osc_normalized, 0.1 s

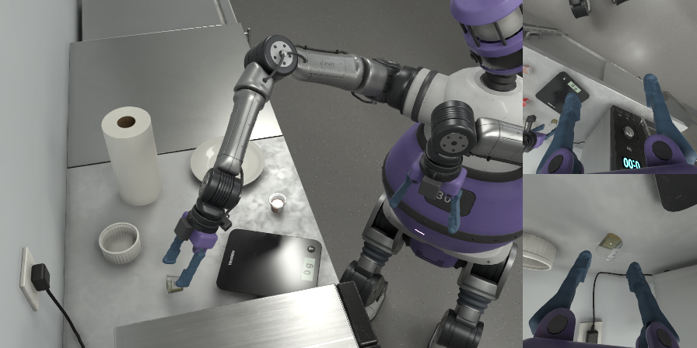R 702 -420 67, 56 -19 -81, 47 88 11, 58. L 445 -10 258, 0 0 -100, 0 100 0, 100. Camera 1167 77 1050, -59 -36 -72, -53 85 0

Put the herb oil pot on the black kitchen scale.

[0.024, -0.022, -0.047, 0.010, -0.027, -0.057, -0.16, 0.000, 0.000, 0.000, 0.000, 0.000, 0.000, -1.00]
